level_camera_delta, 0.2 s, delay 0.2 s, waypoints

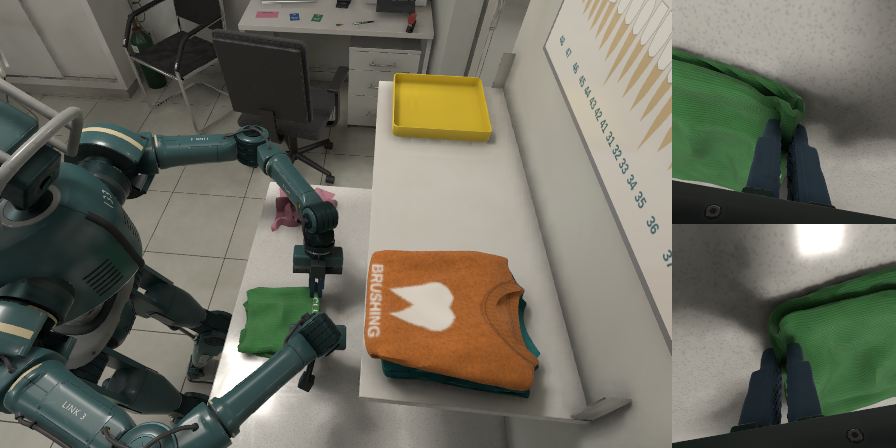R -46 858 354, -9 93 35, -100 -9 -1, 6. L -49 859 473, -8 94 -33, 100 8 1, 7. Base. Camera 1813, 0 78 62, 100 0 0

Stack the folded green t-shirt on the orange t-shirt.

R480450500499501495497 L480450500500502490497 B500500500
